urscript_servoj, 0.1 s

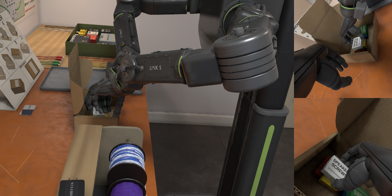R joints 87 11 -119 106 38 -69 108, 463 41 55, 0 0 -100, 99 13 0, 35, tips 13 13 105, 18 61 105, 3 61 105, -10 60 102, -23 56 91. L joints 102 73 -125 130 67 -28 15, 415 191 131, 5 -7 -100, -64 77 -9, 20, tips 12 -23 104, 18 -55 105, 3 -56 105, -11 -56 102, -23 -58 91. Torso joints 700. Base. Camera 393 1016 563, -8 -90 -42, -99 5 9
servoj([1.5254, 0.1860, -2.0770, 1.8459, 0.6677, -1.2080, 1.8890]) # right
rq_move(143) # right
set_thumb([0.013, 0.013, 0.105]) # right
set_index([0.018, 0.061, 0.105]) # right
set_middle([0.003, 0.061, 0.105]) # right
set_ring([-0.010, 0.060, 0.102]) # right
set_little([-0.023, 0.056, 0.091]) # right
servoj([1.7840, 1.2809, -2.1898, 2.2642, 1.1628, -0.4935, 0.2560]) # left
rq_move(193) # left
set_thumb([0.012, -0.023, 0.104]) # left
set_index([0.018, -0.055, 0.105]) # left
set_middle([0.003, -0.056, 0.105]) # left
set_ring([-0.011, -0.056, 0.102]) # left
set_little([-0.023, -0.058, 0.091]) # left
set_torso([0.700])
set_base([0.000, 0.000, 0.0000])

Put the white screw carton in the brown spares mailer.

servoj([1.5221, 0.1877, -2.0791, 1.8435, 0.6607, -1.2054, 1.8903]) # right
rq_move(189) # right
set_thumb([0.013, 0.028, 0.103]) # right
set_index([0.018, 0.052, 0.103]) # right
set_middle([0.003, 0.056, 0.104]) # right
set_ring([-0.010, 0.058, 0.102]) # right
set_little([-0.023, 0.057, 0.091]) # right
rq_move(191) # left
set_thumb([0.012, -0.024, 0.104]) # left
set_index([0.018, -0.056, 0.105]) # left
set_little([-0.023, -0.057, 0.091]) # left
set_base([0.000, 0.000, -0.0003])
